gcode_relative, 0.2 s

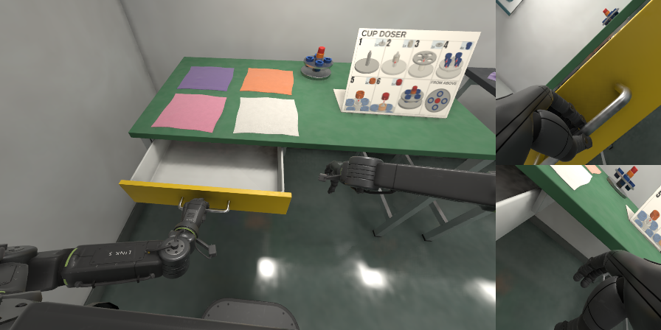R 514 -229 817, 0 0 -100, 99 -11 0, 54, tips 13 6 105, 20 73 105, 5 73 105, -9 34 55, -18 33 50. L 408 171 761, 50 0 -87, -87 0 -50, 1, tips 13 -31 104, 18 -45 105, 4 -45 105, -10 -47 102, -24 -45 92. Base. Head 5 50. Camera 131 6 1339, 64 6 -77, 9 -100 0

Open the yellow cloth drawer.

T1 G91 G1 X0.0 Y0.0 Z0.0 A0.0 B0.0 C0.0 S54.5
T2 G91 G1 X-5.3 Y0.0 Z0.0 A0.0 B0.0 C0.0 S0.0
